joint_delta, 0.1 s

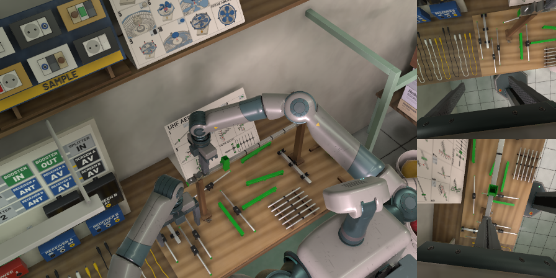R joints 118 -10 -122 64 -47 73 147, 636 137 319, -1 0 -100, -100 -4 1, 2. L joints 119 68 -97 127 111 -100 60, 433 360 368, 0 0 -100, 0 -100 0, 128. Torso joints 755. Base. Camera -242 569 1666, 57 -30 -77, -53 -85 -6

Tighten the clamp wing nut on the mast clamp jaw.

R502495498492503509509529 B500500500
